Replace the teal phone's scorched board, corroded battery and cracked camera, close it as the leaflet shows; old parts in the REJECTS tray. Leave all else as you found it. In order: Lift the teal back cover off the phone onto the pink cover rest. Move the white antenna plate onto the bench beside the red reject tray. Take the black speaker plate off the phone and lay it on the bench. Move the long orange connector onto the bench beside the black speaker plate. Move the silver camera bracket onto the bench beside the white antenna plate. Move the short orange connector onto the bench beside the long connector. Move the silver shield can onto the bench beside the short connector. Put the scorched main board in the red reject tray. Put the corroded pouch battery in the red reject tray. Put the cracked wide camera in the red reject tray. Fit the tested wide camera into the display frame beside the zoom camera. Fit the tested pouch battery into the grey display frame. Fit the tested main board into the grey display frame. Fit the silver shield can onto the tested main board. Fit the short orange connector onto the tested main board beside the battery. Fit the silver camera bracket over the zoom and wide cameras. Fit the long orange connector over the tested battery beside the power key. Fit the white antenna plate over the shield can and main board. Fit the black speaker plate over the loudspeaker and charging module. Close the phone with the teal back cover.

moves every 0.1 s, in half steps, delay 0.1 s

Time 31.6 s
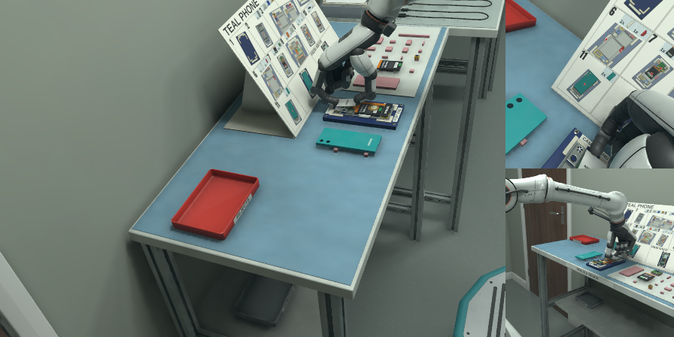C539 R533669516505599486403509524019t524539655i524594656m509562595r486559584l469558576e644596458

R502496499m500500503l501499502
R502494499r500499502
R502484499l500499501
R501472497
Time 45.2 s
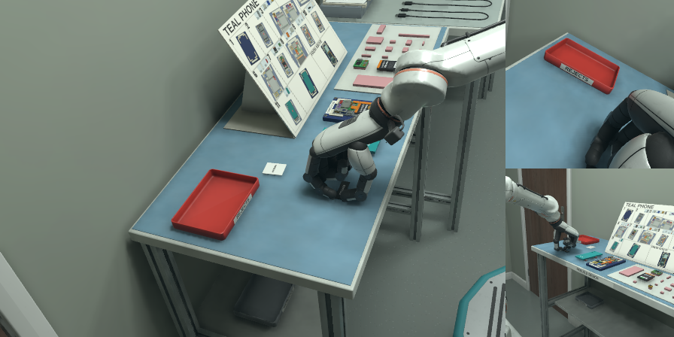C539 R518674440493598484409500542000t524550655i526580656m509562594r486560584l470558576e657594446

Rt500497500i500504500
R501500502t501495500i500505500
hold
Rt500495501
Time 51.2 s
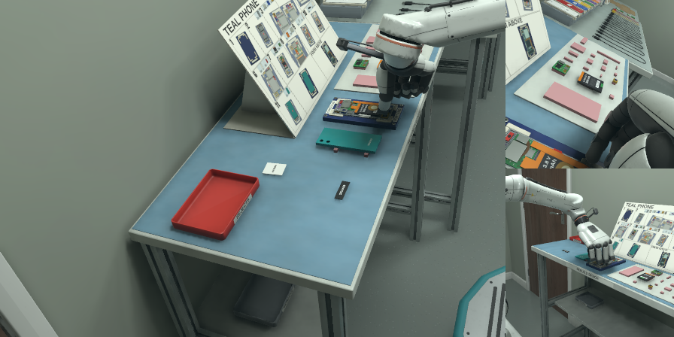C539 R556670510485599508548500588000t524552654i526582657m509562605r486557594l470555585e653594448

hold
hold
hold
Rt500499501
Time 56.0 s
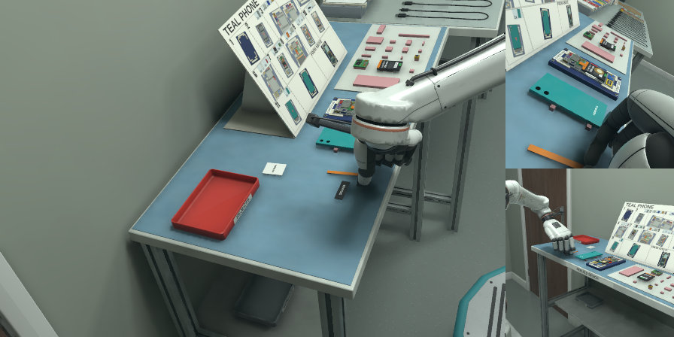C539 R535674454485599508544499590000t525555655i527578657m509564589r485561579l469559572e634598440

R503500501
hold
hold
Rt501504498i500496498
Rt500501500i500499500
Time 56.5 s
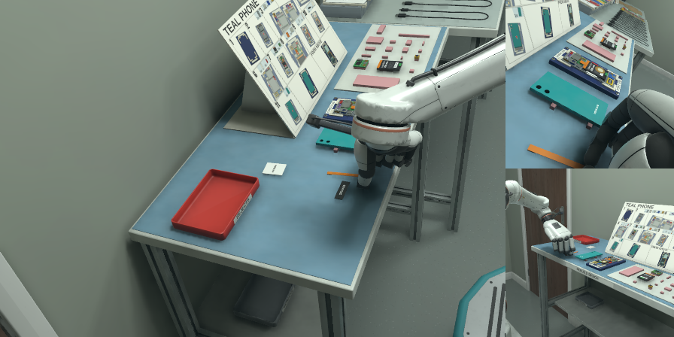C539 R535674454485599508544500590000t525555655i527578657m509564589r485561579l469559572e634598440

Rt500499500i500501500
Rt500498500i500502500
Rt500497500i500503500
Ri499504500m500499505r500499502l500499502
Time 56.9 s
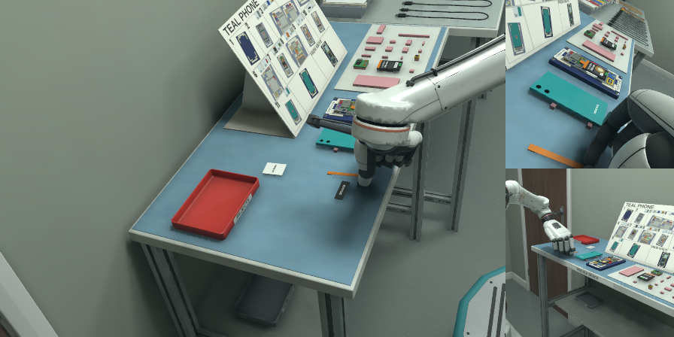C539 R535674454485599508544500590000t525553655i527579657m509564589r485561579l469559572e634598440

Rt500499500m500498510r500497509l501497507
Ri499501499m500497511r500498506l501498505
Rm500499510r501496506l501498508
R501494502m500500506r501497505
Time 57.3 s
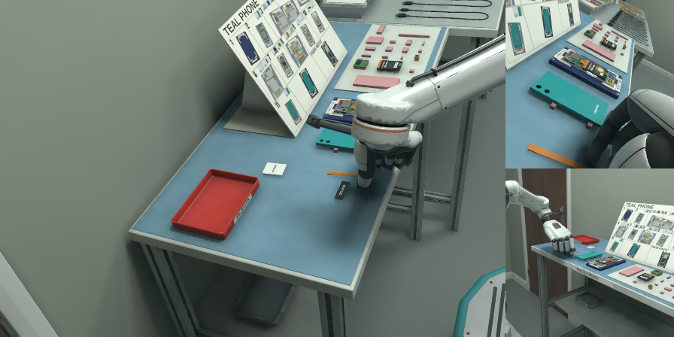C539 R535674454485599508544500590000t524552655i526582657m509561599r485559586l469557577e634598440

Rl501499506
Rm499500502r500500503l501500503
Rr500501502
R503498501r499501502l500500501
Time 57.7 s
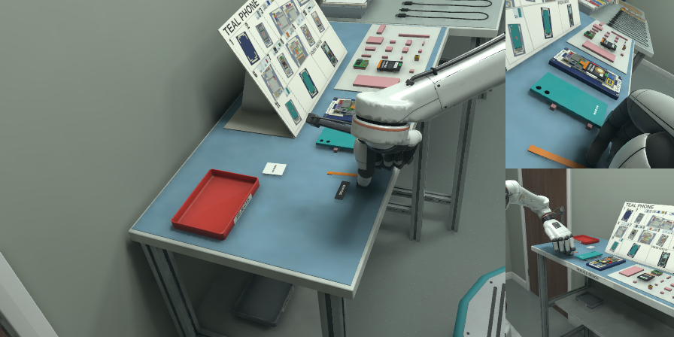C539 R535674454485599508544500590000t524552655i526582657m509561605r486556592l470556584e634598440

Rm500501501
R503490501t500498500i500502500r500501502
R503478501
R501460506t500498500
R500440515
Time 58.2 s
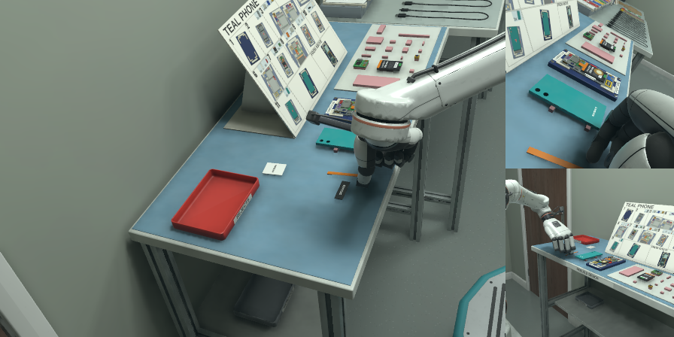C539 R535671454485598508544500590002t524550655i526584657m509562605r486557594l469556584e635597441

R498442540500502500500
R494466575
R491490603500502500500
R490496610500504500500
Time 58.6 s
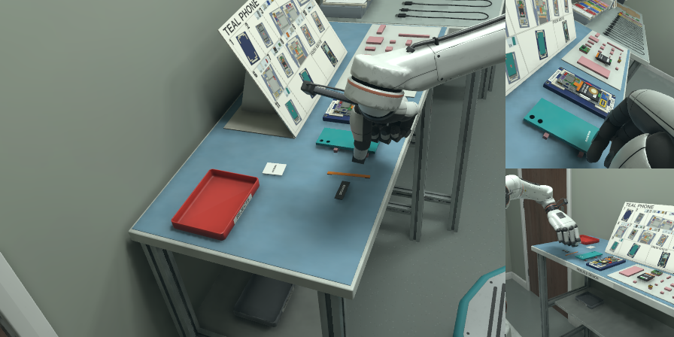C539 R534661465485599508544500590002t524550655i526584657m509562605r486557594l469556584e635597444

R490498610501504502500
R490498610
R491500607503502501500
R490498610503504501500
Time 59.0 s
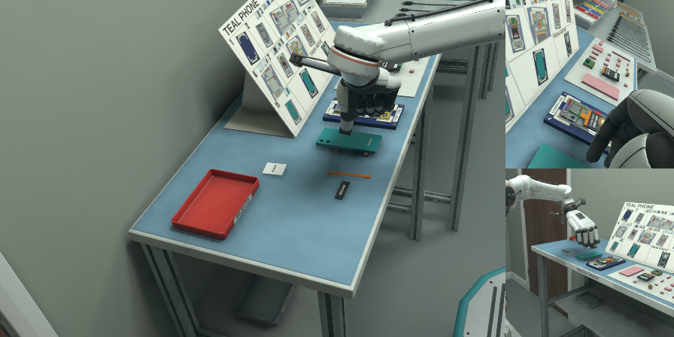C539 R531661489485599507546501589002t524550655i526584657m509562605r486557594l469556584e632598448

R490504601
R494514584503502501500
R496524559503502501500
R499530527
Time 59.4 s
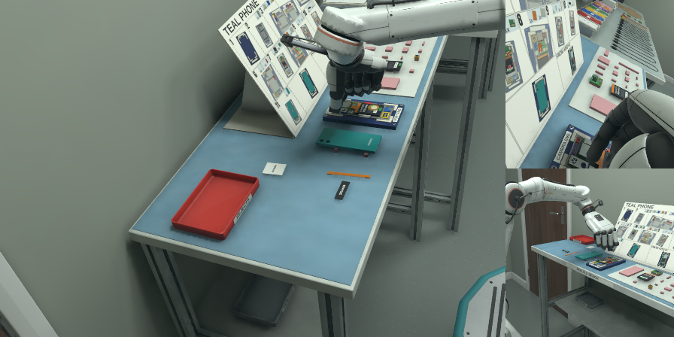C539 R529663509486599507548500588002t524550655i526584657m509562605r486557594l469556584e627600453

R502522505
R502510499
hold
hold
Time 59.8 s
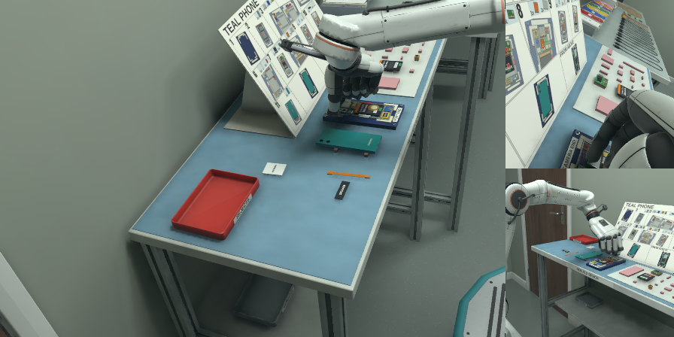C539 R528667511485599508548500588002t524550655i526584657m509562605r486557594l469556584e627600453

hold
R502502499
R504506498
R504508500
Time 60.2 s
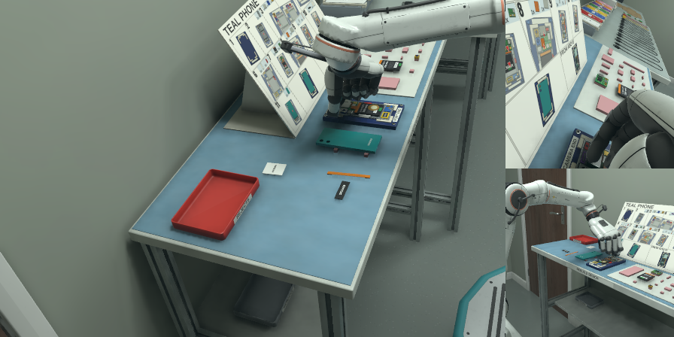C539 R528668511485599508548500588002t524550655i526584657m509562605r486557594l469556584e627600453

R503506501501500502500
hold
R502500499
hold
R503500501
hold
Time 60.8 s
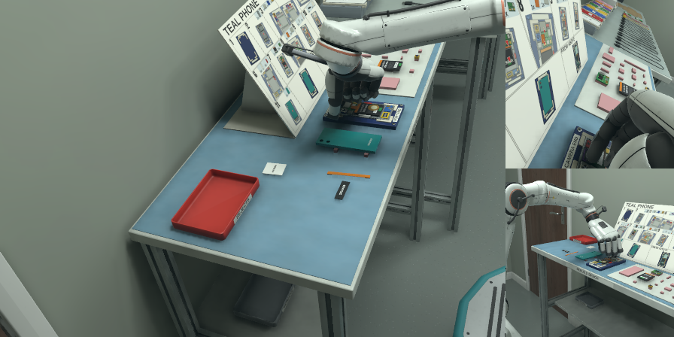C539 R528669511485598509548500588002t524550655i526584657m509562605r486557594l469556584e628600453

hold
hold
R502500499
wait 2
Rt500503500i500497500
Rt500506500i500495500
hold
Rt500499500i500495500
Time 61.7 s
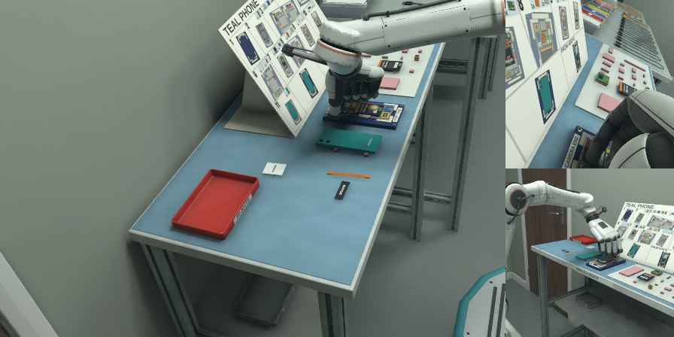C539 R528669511484598509548500588000t524553656i526582657m509562605r486557594l469556584e628600453

Rt500502498i500497498
Rt501507496i501492496m500500496r499500496l501500497
Rt502513493i503489493m500500495l501501496
Rt502514493i503487493r500500496
Rm500500495r500500496l501501496
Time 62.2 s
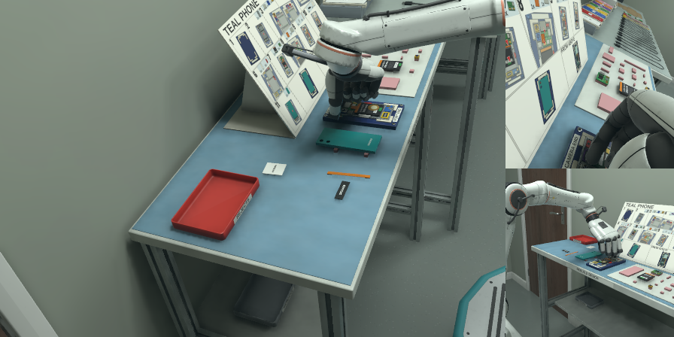C539 R529670511485598509548500588000t525552655i526581657m509562601r486557590l470556581e628600453

Rm500500496r500501496
Rm500500496r500501496l501501497
R503498501496500502500m500500496r500501496l500501497
R503498501493500503500
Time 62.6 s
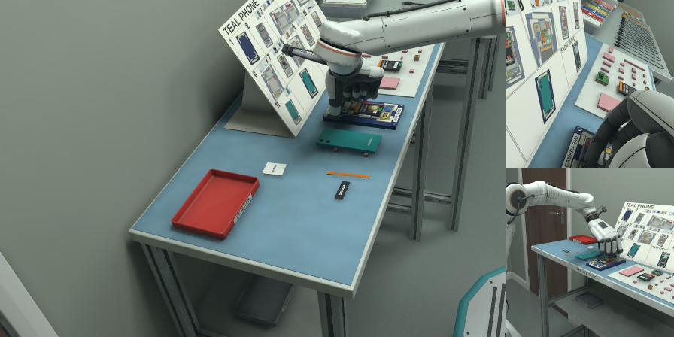C539 R528670511484598508548500588000t525552655i527581657m509562596r486558586l470557578e628600453

R503498503492500506500m500500496r500501496l500501497
R503498501492500506500m500500496r500501496l500501497
R503498501491500504500
R503500503491500504500m500501497r499502498l500501498
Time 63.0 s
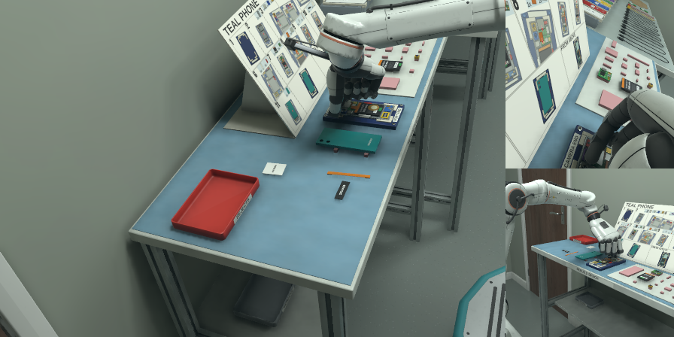C539 R528669511481598502548507587000t525552655i527581657m509562591r486559581l469559574e629599454

R503500501494500505500
R503500501494500505500
hold
hold
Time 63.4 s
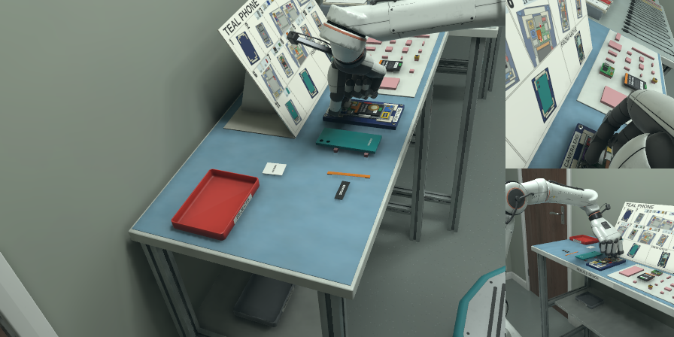C539 R529669511478597497548514587000t525552655i527581657m509563589r486560580l469560572e630599454

R502498499t502513493i501489494m500501500r500501499
Rt501511494i500490495
R501496502t501510495i500492496
R503492501t501509496
